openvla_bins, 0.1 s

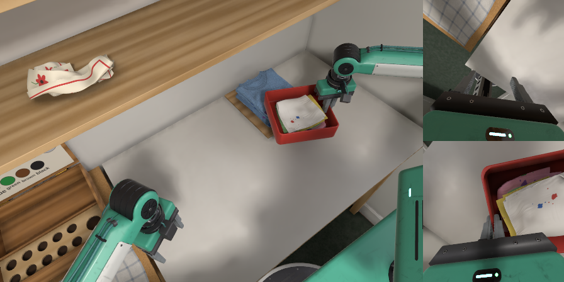R 399 -113 1009, 6 58 81, -99 14 -3, 5. L -103 246 721, 22 63 75, 42 -75 50, 81. Base. Camera 938, -7 -58 -81

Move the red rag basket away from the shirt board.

135 123 130 126 133 135 0 128 128 128 128 128 128 188 128 128 128
